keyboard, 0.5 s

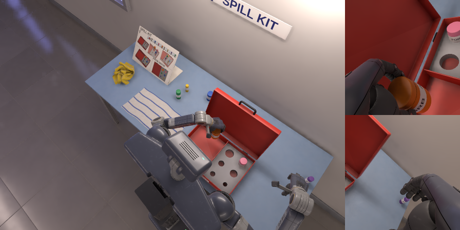R 499 1162 207, 0 100 0, 57 0 82, 70, tips 15 4 124, 21 89 126, 4 89 125, -12 90 122, -28 92 108. L 225 1401 595, 0 100 0, -99 0 -16, 48, tips 15 -14 124, 24 -77 125, 6 -75 125, -10 -43 56, -22 -42 51. Base. Camera 2393, -4 89 46, 100 4 0

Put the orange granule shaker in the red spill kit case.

L> d79 f14 s84 e6 x14
